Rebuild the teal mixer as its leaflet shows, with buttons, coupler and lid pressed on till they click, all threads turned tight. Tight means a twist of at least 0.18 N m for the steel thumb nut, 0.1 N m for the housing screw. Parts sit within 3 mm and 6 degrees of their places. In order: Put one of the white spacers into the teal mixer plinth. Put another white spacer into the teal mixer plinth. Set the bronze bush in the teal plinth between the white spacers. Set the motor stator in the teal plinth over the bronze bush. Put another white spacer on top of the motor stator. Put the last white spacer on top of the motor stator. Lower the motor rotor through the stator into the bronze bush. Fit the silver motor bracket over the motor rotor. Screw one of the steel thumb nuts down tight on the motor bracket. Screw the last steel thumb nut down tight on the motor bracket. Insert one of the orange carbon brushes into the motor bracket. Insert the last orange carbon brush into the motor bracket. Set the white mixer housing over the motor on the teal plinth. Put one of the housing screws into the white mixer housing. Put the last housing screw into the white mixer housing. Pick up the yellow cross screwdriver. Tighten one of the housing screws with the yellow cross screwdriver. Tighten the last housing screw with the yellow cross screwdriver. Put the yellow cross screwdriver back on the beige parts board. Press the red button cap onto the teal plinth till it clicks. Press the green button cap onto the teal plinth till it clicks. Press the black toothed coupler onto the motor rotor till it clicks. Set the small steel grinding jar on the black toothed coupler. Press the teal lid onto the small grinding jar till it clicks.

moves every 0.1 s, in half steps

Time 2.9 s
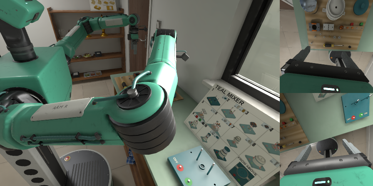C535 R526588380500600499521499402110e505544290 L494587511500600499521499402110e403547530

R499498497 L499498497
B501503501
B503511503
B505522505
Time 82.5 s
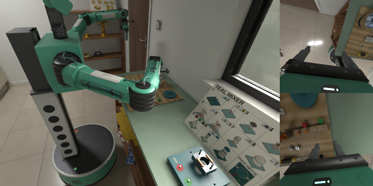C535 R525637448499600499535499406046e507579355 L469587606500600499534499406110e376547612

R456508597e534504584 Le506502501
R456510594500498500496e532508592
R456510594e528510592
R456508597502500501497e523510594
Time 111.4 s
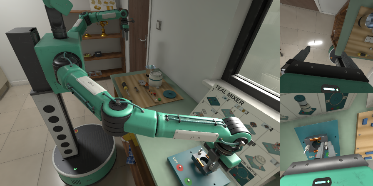C535 R580642320500600499536499407013e487580327 L469587606500600499534499406110e377547612

hold
hold
R497498501500500500510
R497498501500500500507
hold
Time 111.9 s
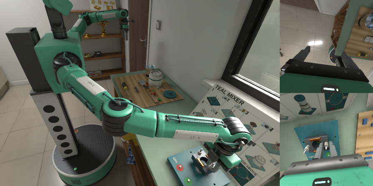C535 R580642320500600499536499407020e487580327 L469587606500600499534499406110e377547612

hold
R497484501
R497464501
R496442503
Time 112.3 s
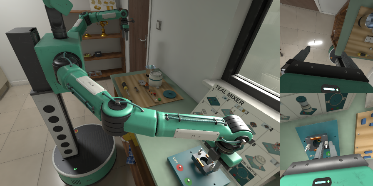C535 R580639320500600499536499407020e487579327 L469587606500600499534499406110e377547612

R493424510e502472501 Le504500500
R488424530
R478440558
R471462581502500501503
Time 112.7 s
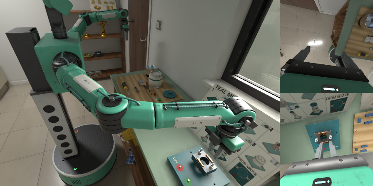C535 R577624327500600499536499407020e484574325 L469587606500600499534499406110e377547612

R465484592
R464496598
R464500600e495496497
R464502600
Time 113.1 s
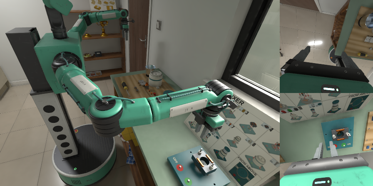C535 R570623348500600499536499407023e481574322 L469587606500600499534499406110e377547612

R463500602
R463502602
R464502600
R464502600500500500503
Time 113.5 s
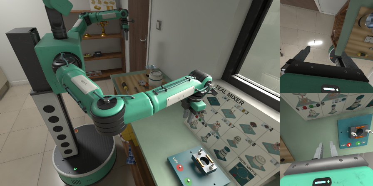C535 R562623371500600499536499407023e482574323 L469587606500600499534499406110e377547612

R464500600e526494524
R464500600
R464500600
R464500600
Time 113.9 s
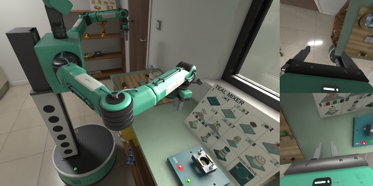C535 R555624393500600499535499406026e488574328 L469587606500600499534499406110e377547612

R464500600
R464500600e537494543
R464500600502500501503e539490548
R464500598
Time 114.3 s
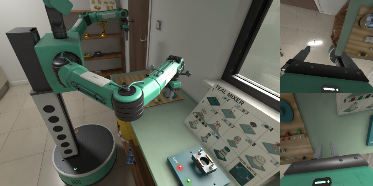C535 R547624415500600499535499406028e496573338 L469587606500600499534499406110e377547612

R463502598
R463500598
R464500598
R464500600e539492575
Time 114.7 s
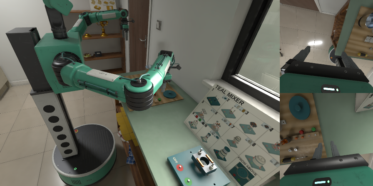C535 R539625437500600499535499406029e505573351 L469587606500600499534499406110e377547612

R464500600
R463500598501500498503
R463500598
R463500598502498501504
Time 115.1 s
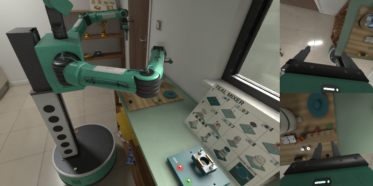C535 R532625460501600499535499406032e512572369 L469587606500600499534499406110e376547612

R464502598e523498594
R465502597e517496591
R464502596e513500591
R468518582
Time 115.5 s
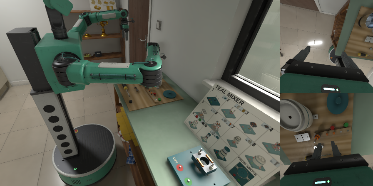C535 R524626482500600500536500407033e516571389 L469587606500600499534499406110e376547612

R477542560
R486550533
R495542511
R498524499
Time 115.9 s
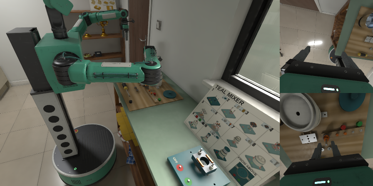C535 R521635491500600500536500407033e517576398 L469588606500600499534499406110e377547612

R497510496
hold
hold
hold
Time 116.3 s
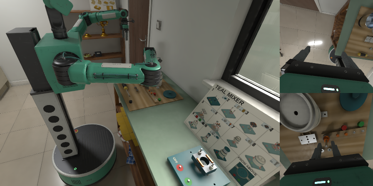C535 R521637491500600500536500407033e517577398 L469587606500600499534499406110e376547612

hold
hold
hold
hold
R500498496
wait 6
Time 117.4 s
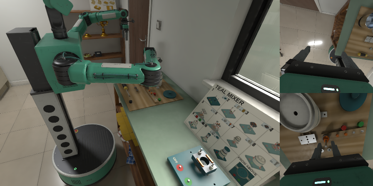C535 R521637491500600500536500407033e517577398 L469587606500600499534499406110e376547612

R497512496
R497528496
R499536497499502497500
R498536499e499516506
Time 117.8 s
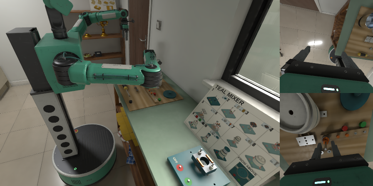C535 R521642490501600500536499407033e517580398 L469587606500600499534499406110e376547612

R498532499500500500500e499514506
R499522497e500508504
R499512497
hold
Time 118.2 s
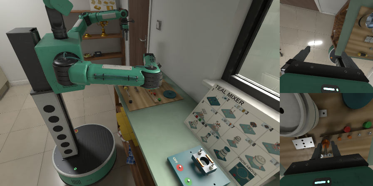C535 R521648491501600499536499407033e517582398 L469588606500600499534499406110e376547612

hold
R497498496500500500481
hold
R499498497
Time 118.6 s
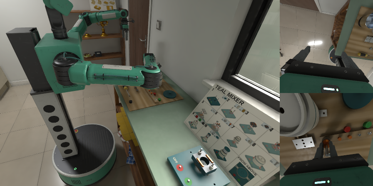C535 R521647491501600499536499407020e517582398 L469587606500600499534499406110e376547612

hold
R499496497
R499480497
R499464497
R499460497
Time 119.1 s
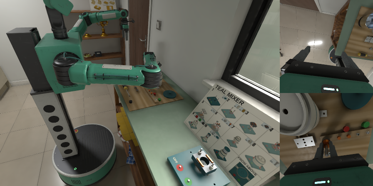C535 R521644491500600499536499407020e517580398 L469587606500600499534499406110e376547612

R496466498
R498480499
hold
R499496497
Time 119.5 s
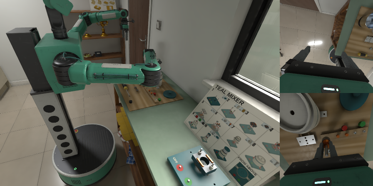C535 R521640491501600499536499407020e517578398 L469587606500600499534499406110e376547612

hold
hold
hold
R501474489
R507454477
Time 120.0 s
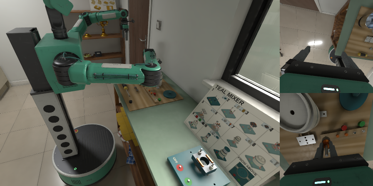C535 R521638490501600499536499407020e517578397 L469588606500600499534499406110e376547612

R519454444
R527468413e494484419
R534476396e489486410
R535480394e484492407
